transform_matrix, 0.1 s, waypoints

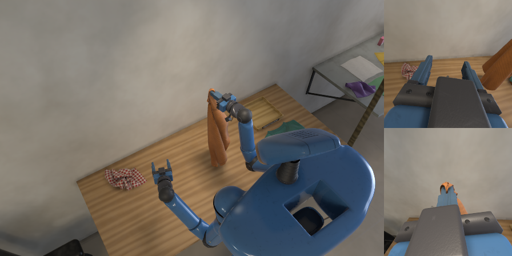R 659 -101 1545, 99 15 -2, 15 -99 0, 3. L 587 285 1288, 91 -32 -24, -33 -94 0, 70. Base. Camera -347 618 2741, 56 -32 -77, -53 -85 -3
right matrix: 0.022 0.150 0.988 0.659 0.008 -0.989 0.150 -0.101 1.000 0.005 -0.023 1.545; gripper: 0.003
left matrix: 0.228 -0.334 0.915 0.587 -0.080 -0.943 -0.325 0.285 0.970 0.001 -0.241 1.288; gripper: 0.070
base: 0.000 0.000 0.000

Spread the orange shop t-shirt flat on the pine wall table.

right matrix: 0.016 0.121 0.993 0.655 0.002 -0.993 0.121 -0.102 1.000 0.000 -0.016 1.594; gripper: 0.000
left matrix: 0.225 -0.375 0.899 0.572 -0.092 -0.927 -0.363 0.285 0.970 -0.001 -0.243 1.245
